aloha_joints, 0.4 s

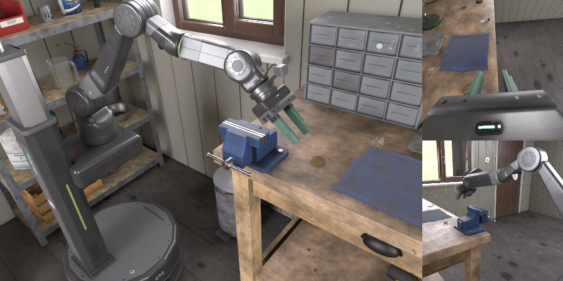R joints 74 53 48 -20 33 -154, 192 -819 1041, 3 -74 -67, -100 -4 0, 42. Torso joints 408. Camera -449 -1166 1506, 58 60 -55, 67 -74 -10
[1.287, 0.920, 0.845, -0.343, 0.577, -2.685, 0.38, 0.408]

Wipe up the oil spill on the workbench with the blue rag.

[1.239, 1.145, 0.581, -0.393, 0.612, -2.621, 0.50, 0.408]
